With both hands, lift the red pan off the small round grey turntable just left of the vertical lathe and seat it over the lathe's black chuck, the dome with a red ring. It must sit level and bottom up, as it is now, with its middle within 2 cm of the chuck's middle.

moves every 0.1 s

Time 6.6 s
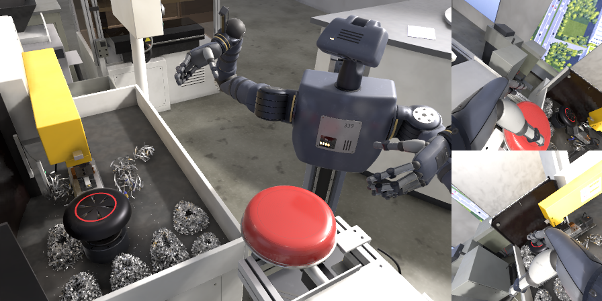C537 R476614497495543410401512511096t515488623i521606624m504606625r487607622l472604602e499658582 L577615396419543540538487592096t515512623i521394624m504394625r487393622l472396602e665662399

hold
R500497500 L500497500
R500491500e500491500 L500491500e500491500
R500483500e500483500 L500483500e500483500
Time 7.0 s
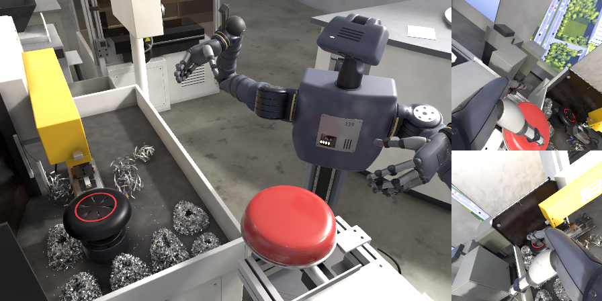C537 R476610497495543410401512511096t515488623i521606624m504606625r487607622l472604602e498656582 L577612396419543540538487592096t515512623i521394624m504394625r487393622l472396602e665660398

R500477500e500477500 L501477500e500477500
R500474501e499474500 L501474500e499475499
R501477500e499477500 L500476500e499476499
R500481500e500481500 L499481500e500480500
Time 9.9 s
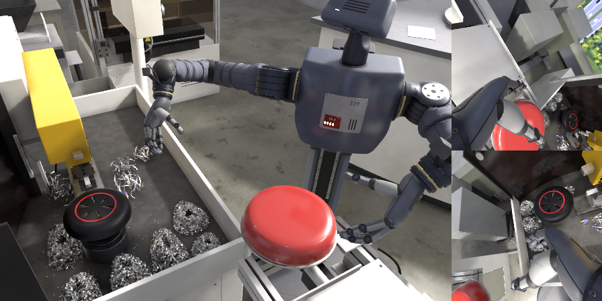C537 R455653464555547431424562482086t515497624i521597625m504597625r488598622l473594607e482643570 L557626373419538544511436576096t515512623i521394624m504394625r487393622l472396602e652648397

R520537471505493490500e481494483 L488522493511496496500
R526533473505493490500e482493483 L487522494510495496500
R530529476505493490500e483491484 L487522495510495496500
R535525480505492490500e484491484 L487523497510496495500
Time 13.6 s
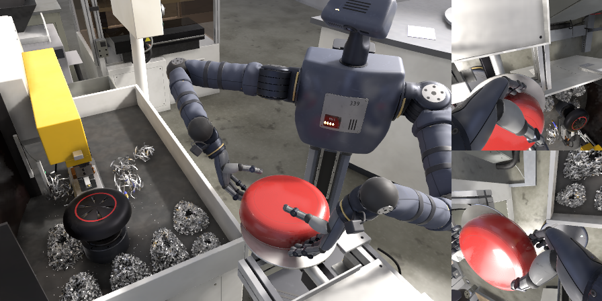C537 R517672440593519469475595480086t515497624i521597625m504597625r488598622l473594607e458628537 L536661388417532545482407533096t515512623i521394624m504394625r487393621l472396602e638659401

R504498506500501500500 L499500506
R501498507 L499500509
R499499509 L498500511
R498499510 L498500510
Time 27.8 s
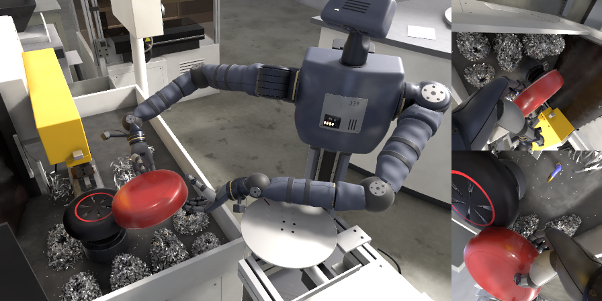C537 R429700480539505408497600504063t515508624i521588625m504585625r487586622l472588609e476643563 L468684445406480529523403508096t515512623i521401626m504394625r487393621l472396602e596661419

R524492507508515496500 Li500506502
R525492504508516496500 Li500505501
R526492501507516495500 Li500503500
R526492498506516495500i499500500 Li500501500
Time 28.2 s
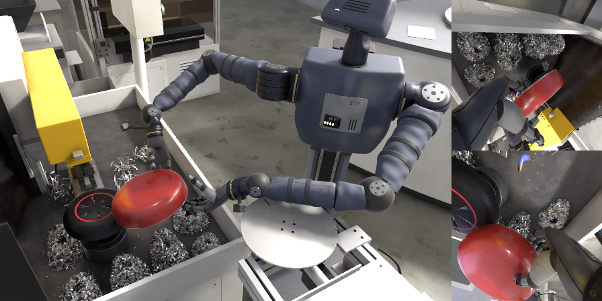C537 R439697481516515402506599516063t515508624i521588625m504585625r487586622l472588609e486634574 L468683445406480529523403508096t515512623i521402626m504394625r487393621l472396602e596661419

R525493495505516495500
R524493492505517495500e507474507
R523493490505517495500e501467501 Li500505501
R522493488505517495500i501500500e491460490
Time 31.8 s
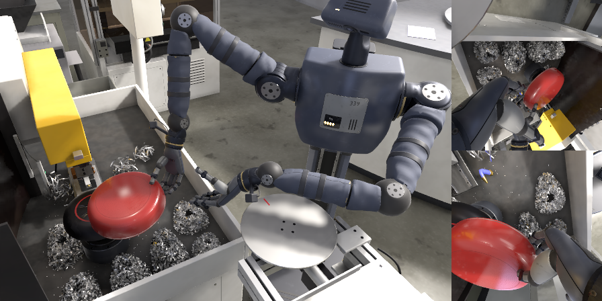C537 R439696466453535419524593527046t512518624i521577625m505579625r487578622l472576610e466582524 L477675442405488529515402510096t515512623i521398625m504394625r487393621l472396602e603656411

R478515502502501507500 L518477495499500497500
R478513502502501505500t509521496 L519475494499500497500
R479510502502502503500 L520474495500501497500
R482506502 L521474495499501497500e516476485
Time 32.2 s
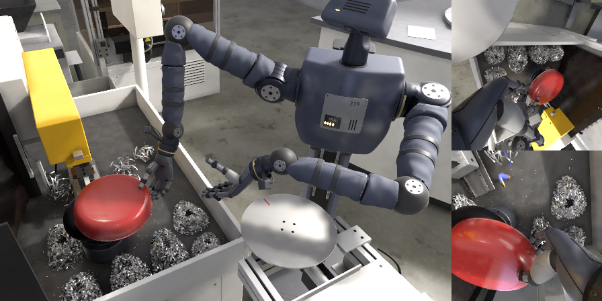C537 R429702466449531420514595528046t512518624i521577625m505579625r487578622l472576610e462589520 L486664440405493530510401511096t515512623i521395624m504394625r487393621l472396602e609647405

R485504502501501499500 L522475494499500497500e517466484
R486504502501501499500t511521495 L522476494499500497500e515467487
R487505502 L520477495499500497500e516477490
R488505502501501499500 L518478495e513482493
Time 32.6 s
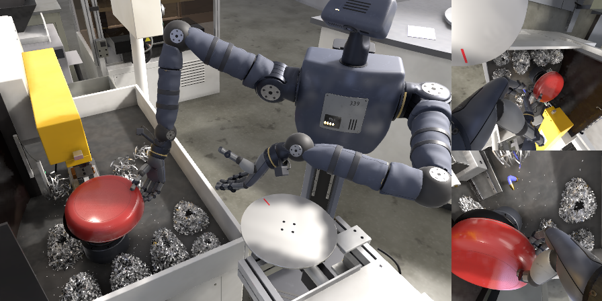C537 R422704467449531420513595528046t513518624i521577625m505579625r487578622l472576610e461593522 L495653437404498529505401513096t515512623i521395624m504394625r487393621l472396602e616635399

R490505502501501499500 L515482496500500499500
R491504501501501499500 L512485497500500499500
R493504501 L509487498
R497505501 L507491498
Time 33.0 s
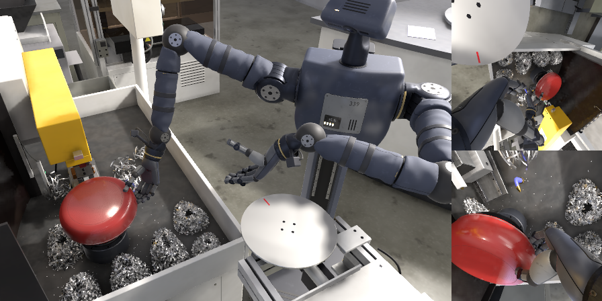C537 R417707467448531420512595529043t518520624i521575624m505579625r488577622l472576610e460596524 L501647435404500529504401513096t515512623i521395624m504394625r487393621l472396602e620629397

R500502501t504518496m498493498r500495499 L505494500
Rt504517497i500496501
Rt504516497i500496500
Rt503516497i500497500m498494498
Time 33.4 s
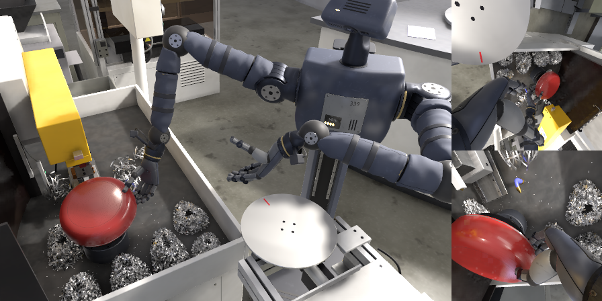C537 R417707467448531420512595529042t518519624i520574624m505578625r487577622l472576610e460597524 L502645435404500529504401513096t515512623i521395624m504394625r487393621l472396602e621629397

Rt503515498m499495499r501496499
R502501500499500500500t502507499i500500501m499498499r500498500
R503503501t501500500m500501500r500501500
R504504501t501499500i500502501m500502500r500502500l500502500
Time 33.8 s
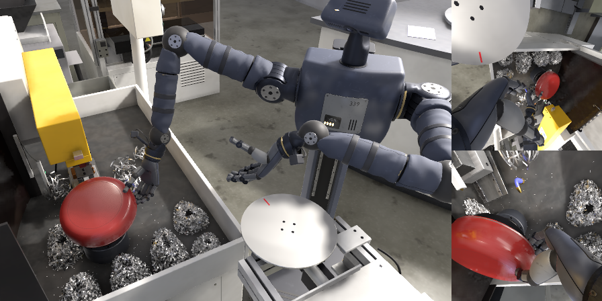C537 R417707468448530420511595528043t516517624i520572624m505579626r487577622l472576610e460597524 L502645435404500529504401513096t515512623i521395624m504394625r487393621l472396602e621629397

R504505501t501498500i500505500m500503500r500503500l500504500
R503506501t501498500i500507500m500503500r500504500l500505500
R502507501t500492500i500512501m500508500r500508500l500510500
R502507501t499492500i501511501m500508500r500507500l500509500
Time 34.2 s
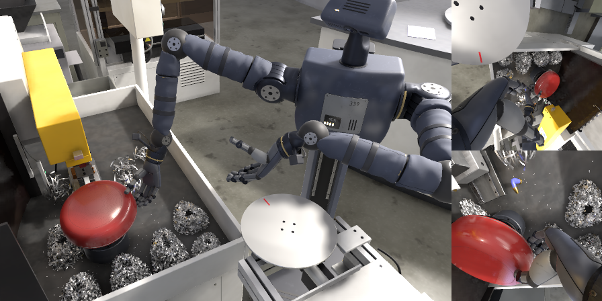C537 R418711468448530420512595528056t517513624i520582625m505584626r487582622l472583610e459600524 L502645435404500529504401513096t515512623i521395624m504394625r487393621l472396602e621629397

R502507501t498494500i501508500m499504500
R501507501t498498500m499499500
R501508501
R502508501i500497500l500501500
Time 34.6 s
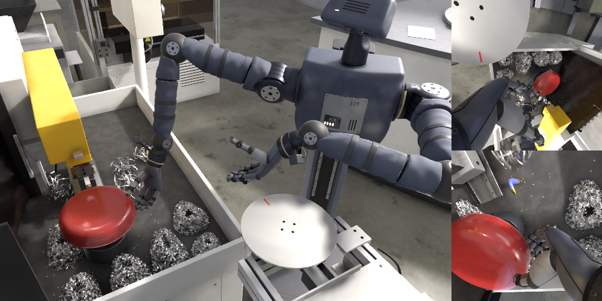C537 R419714468448530420512595528068t515507624i521592625m504587626r487586622l472588609e458603525 L502645435404500529504401513096t515512623i521395624m504394625r487393621l472396602e621629397

R502508501i500496500
R502506501i500496500
hold
R500500500
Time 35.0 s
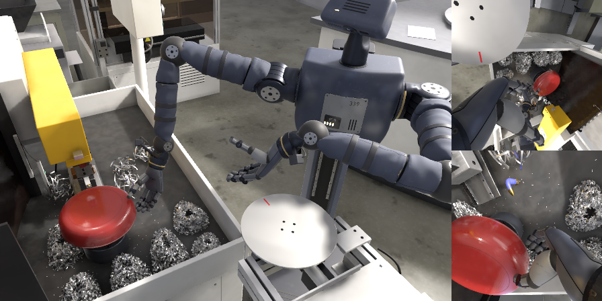C537 R419717469448530420512595528065t515507624i521587625m504587626r487586622l472588609e457605525 L502645435404500529504401513096t515512623i521395624m504394625r487393621l472396602e621629397

hold
Rt500499500m500501499r500501500
R503501502t500491500i500509500m500509499r500510500l500508497
R506502504t500488500i500512501m500512500r500512500l500510496
R510502505t500490500i500510500m500510500r500510500l500509496
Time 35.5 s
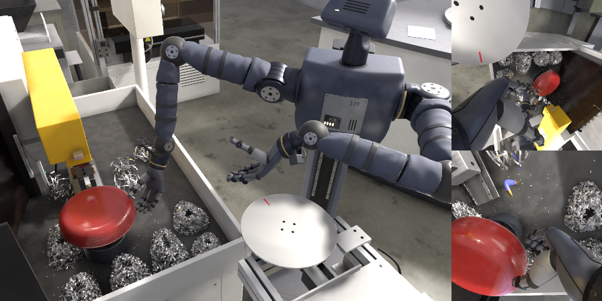C537 R421717469448530420512595528081t515499625i521595626m504595625r487595622l472595607e457605525 L502645435404500529504401513096t515512623i521395624m504394625r487393621l472396602e621629397

R512501506
R513497508
R513491507
R513485507e504482494
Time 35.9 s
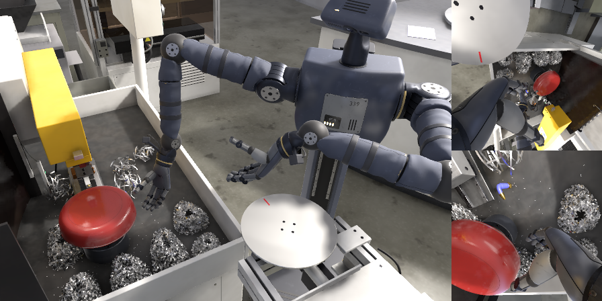C537 R426716473448530420512595528090t515494625i521599625m504599625r487599622l473597606e458602524 L502645435404500529504401513096t515512623i521395624m504394625r487393621l472396602e621629397

R513479507
R512475506
R510473505
R508470505
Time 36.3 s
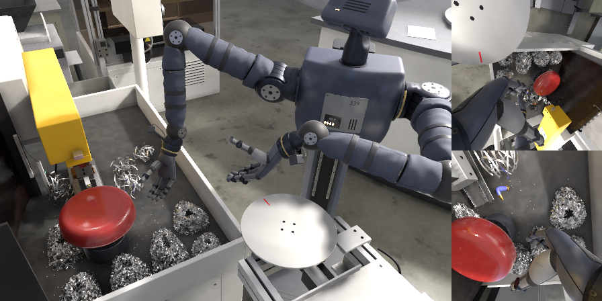C537 R431705475448530420512595528090t515494625i521599625m504599625r487599622l473597606e462591523 L502645435404500529504401513096t515512623i521395624m504394625r487393621l472396602e621629397

R507466504e519469512
R505473503
hold
R500499500
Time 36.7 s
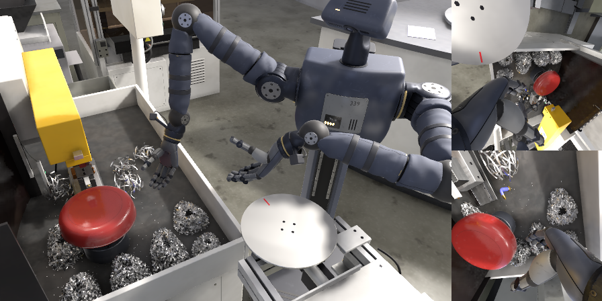C537 R434695477448530420512595528090t515494625i521599625m504599625r487599622l473597606e468581526 L502645436404500529504401513096t515512623i521395624m504394625r487393621l472396602e621629397

hold
hold
hold
hold
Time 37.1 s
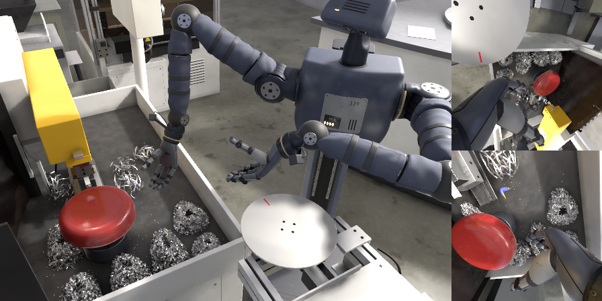C537 R433695477448530420512595528090t515494625i521599625m504599625r487599622l473597606e468581526 L502645435404500529504401513096t515512623i521395624m504394625r487393621l472396602e621629397

R501499500
R501499500
hold
hold
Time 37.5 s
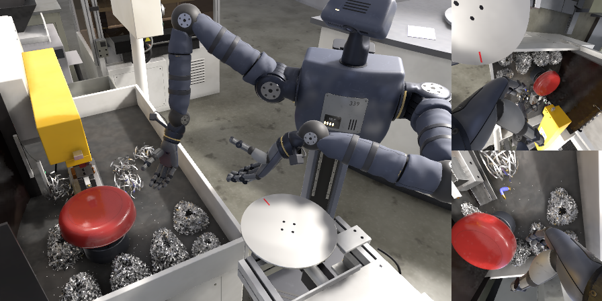C537 R433695477448530420512595528090t515494625i521599625m504599625r487599622l473597606e468581526 L502645435404500529504401513096t515512623i521395624m504394625r487393621l472396602e621629397

hold
hold
hold
hold
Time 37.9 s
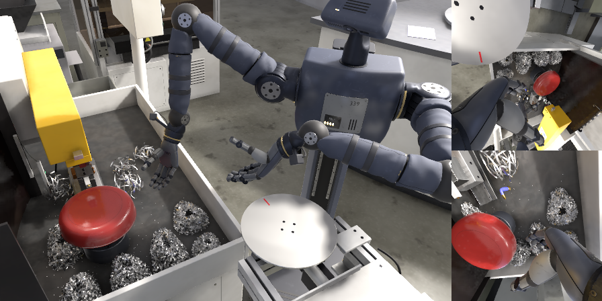C537 R434695477448530420512595528090t515494625i521599625m504599625r487599622l473597606e468581526 L502645435404500529504401513096t515512623i521395624m504394625r487393621l472396602e621629397

hold
hold
hold
hold
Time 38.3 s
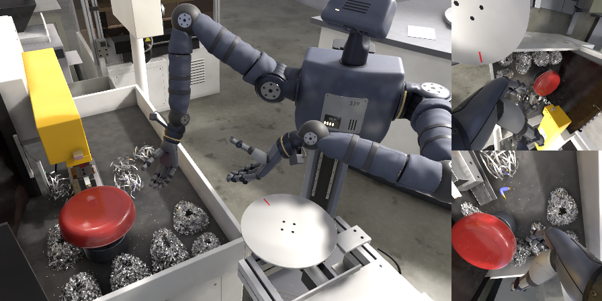C537 R434695477448530420512595528090t515494625i521599625m504599625r487599622l473597606e468581526 L502645435404500529504401513096t515512623i521395624m504394625r487393621l472396602e621629397

done
